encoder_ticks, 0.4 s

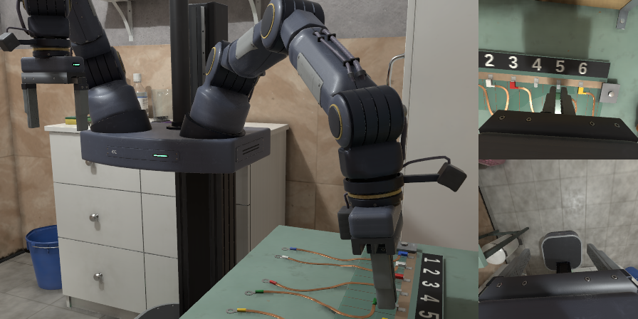R joints -34 41 -2 91 -18 59 43, 445 11 202, 0 0 -100, 0 -100 0, 110. L joints 37 66 -5 36 -20 61 59, 539 625 21, 0 16 -99, 100 0 0, 9. Torso joints 532. Camera 1096 671 295, -90 -39 -19, -40 92 -1
1664,2518,2023,3088,1843,2725,2536,110,2471,2794,1986,2462,1819,2739,2715,9,532

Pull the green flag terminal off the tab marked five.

1664,2519,2023,3088,1843,2724,2536,110,2470,2789,1984,2470,1818,2734,2718,0,532
